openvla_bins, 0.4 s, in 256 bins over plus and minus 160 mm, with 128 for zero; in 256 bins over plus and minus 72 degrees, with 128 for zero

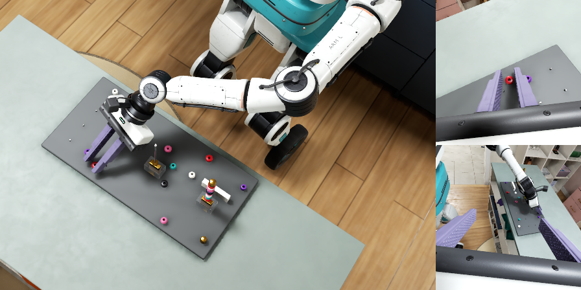R -237 -507 1238, 37 88 29, -79 46 -40, 128. L -292 41 1376, -61 65 45, -61 -75 25, 25. Camera 1344, 11 -39 -91

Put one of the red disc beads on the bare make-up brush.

128 128 128 128 128 128 255 127 131 133 128 128 128 50
